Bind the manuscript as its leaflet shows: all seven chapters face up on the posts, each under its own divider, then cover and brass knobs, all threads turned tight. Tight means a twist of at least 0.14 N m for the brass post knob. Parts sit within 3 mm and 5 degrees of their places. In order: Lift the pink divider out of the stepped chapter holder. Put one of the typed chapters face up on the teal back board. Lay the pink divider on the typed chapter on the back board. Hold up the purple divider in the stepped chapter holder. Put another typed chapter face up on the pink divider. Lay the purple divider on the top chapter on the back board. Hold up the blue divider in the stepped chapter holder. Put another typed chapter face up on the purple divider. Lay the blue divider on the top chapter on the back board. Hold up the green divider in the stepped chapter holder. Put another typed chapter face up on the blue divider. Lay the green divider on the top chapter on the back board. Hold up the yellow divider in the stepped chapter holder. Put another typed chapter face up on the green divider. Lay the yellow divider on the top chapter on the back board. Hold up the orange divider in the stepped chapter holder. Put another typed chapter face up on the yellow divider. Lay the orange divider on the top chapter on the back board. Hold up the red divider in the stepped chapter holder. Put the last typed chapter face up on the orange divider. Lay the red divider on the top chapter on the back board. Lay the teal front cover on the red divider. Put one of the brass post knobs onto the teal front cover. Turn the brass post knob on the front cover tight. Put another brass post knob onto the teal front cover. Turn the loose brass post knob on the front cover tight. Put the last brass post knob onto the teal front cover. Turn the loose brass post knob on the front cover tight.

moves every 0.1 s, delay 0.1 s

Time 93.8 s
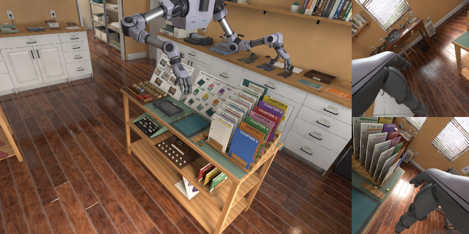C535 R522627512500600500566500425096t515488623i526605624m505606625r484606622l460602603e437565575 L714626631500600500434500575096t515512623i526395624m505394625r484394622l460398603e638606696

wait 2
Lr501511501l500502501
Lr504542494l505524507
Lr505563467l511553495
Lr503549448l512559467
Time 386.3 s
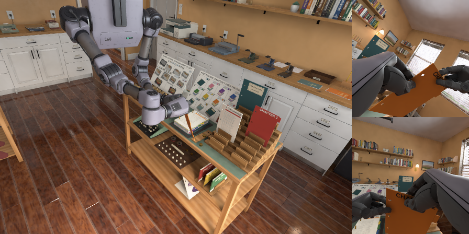C535 R522628461535560572579440513001t515539624i521555626m505554625r488543556l472540551e432602478 L522639479541509409416541466000t515458623i521449625m505449625r488459557l473461553e450636585

Ri501507500r500499505l501498505
Rt500497500i500503499r500499505l501498506
Rr500499505l500499505
Ri500499500r500499505l500500504
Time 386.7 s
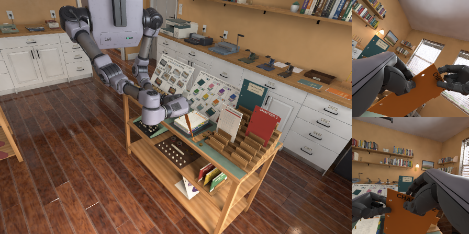C535 R522628461535560572579440513014t515532624i522562625m505560625r488542560l473538555e432602478 L522640479541509409416541466000t515458623i521449625m505449625r488458556l472461552e450636585

Rr500499504
Rl500500501
R499499499r500499501 L500501501
R497495494 L500504507
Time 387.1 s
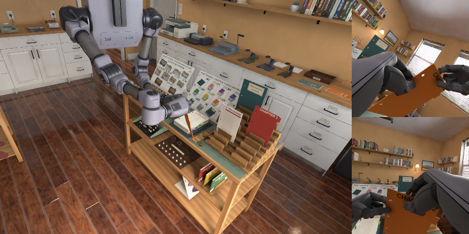C535 R522628461535560572579440513013t515533624i522561625m505561625r489541565l473538559e432602478 L522640479541509409416541466000t515458623i521449625m505449625r488458556l472461552e450636585

R493491488 L501509514499500502500
R486487482500501501500 L506512525495499508500
R477487478500502502500 L511515536491498515500
R463494478500504503500 L516518546488497523500
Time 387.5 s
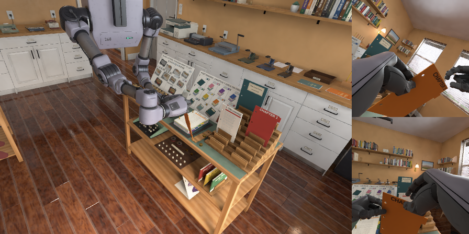C535 R518624456535561571579440512013t515533624i522561625m505561625r489540566l473538559e430602476 L523643484541509409414536464000t515458623i521449625m505449625r488458556l472461552e450636590

R451502481499505505500 L519520551486496528500
R442507481499506506500 L519521553484495530500
R440507481499507506500 L517520550485494529500t506469483i498521489r500499499l500499499
R437507479499507506500 L514518542486494525500
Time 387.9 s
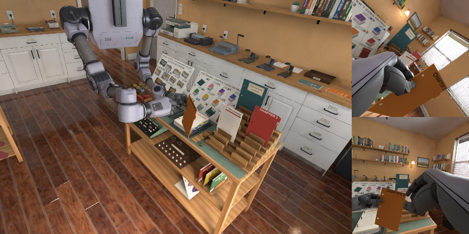C535 R500624448536564568583445507013t515533624i522561625m505561625r489540566l473538559e418614477 L531651505542507410409495458000t515458623i521449625m505449625r488458556l472461552e451633604

R439507481499507506500 L509516534489495520500
R440507480499507506500 L509516533489494520500
R438507480499507507500 L509519537487493522500
R437507480500507507500 L508522541486492525500
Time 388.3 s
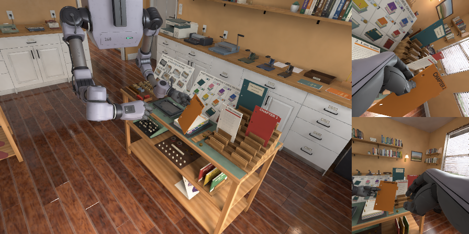C535 R474627440538569562588453499013t515533624i522561625m505561625r489540566l473538559e396623476 L537658521546506411420459456000t515459623i521449625m505449625r488457555l472460551e451630616

R438507480500507506500 L508523542486492526500
R440507481499507506500 L506520535488493522500
R439507480499507506500 L505518530489492519500
R439507480499507506500 L502520532488491522500
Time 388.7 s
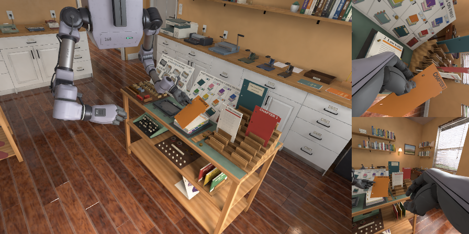C535 R448629431537573557592462489013t515533624i522561625m505561625r489540566l473538559e369623473 L540666537552507415444427460000t515459623i521449625m505449625r488457555l472460551e455624628

R440507480499507506500 L501525538486489526500
R440507481499507507500 L501529544485487529500
R440507480499508507500 L500531544485486530500
R439507479498508506500 L499530538487487527500
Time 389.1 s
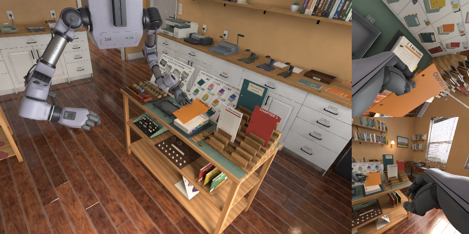C535 R422633424536577552593470480013t515533624i522561625m505561625r489540566l473538559e344614471 L541677553561511421480406471000t515459623i521449625m505449625r488457555l472460551e462617639

R439507480498507506500 L498529530490489521500
R438507479499507507500 L499527518494494513500
R441506480499507506500 L500523506498498505500
R446506482499507506500 L500515500
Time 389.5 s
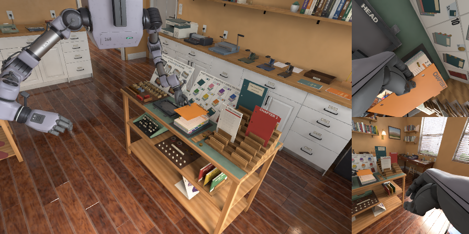C535 R396636415534582547593478470013t515533624i522561625m505561625r489540566l473538559e325600472 L541689566567520428514402485000t515459623i521449625m505449625r488457555l472460551e469611646

R453505485499506505500 L499509500
R464504489499504504500
R475503492499503503500
R487502496
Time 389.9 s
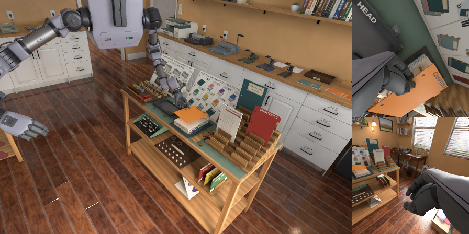C535 R376638409532585543591484463013t515533624i522561625m505561625r489540566l473538559e317589472 L541694566567521429514402485000t515459623i521449625m505449625r488457555l472460551e468613643

hold
hold
hold
L500500500i498522488m500515491
hold
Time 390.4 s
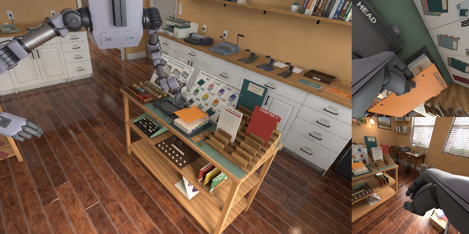C535 R373638408532585542591485461013t515533624i522561625m505561625r489540566l473538559e316588472 L541694566567521429514402485000t515459623i521449625m505449625r488457555l472460551e468613643

R502500500
hold
hold
hold
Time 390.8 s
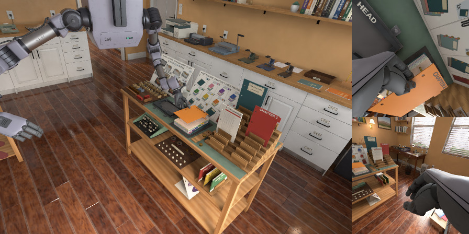C535 R373638408532585542591485461013t515533624i522561625m505561625r489540566l473538559e316588472 L541694566567521429514402485000t515459623i521449625m505449625r488457555l472460551e468613643

L499505501503499500500
L498510502506498500500
L497510502507498501500
L497507502506499503500
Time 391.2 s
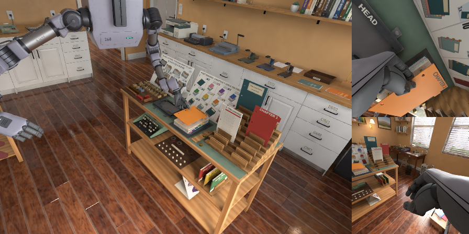C535 R373638408532585542591485461013t515533624i522561625m505561625r489540566l473538559e316588472 L541697567568525431515403480000t515459623i521449625m505449625r488457555l472460551e466615642

L498504503506500504500
L498503503505500505500t504476489i499517492m500511494
L498502501503500503500t501491497i500506498m500504498
L499501500t500501500i500499500m500499500
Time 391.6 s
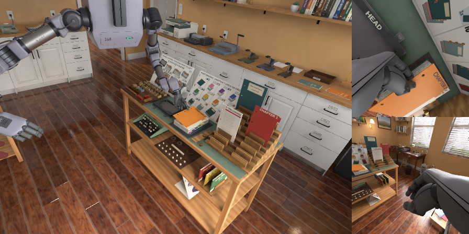C535 R373638408532585542591485461013t515533624i522561625m505561625r489540566l473538559e316588472 L540699568567534433520406473000t515459623i521449625m505449625r488457555l472460551e466616641

hold
Li500499500
Lt500500499m500499500
Lt500502500i500497500m500497500
Lt500505500i501494500m500494500r500501503l500501502
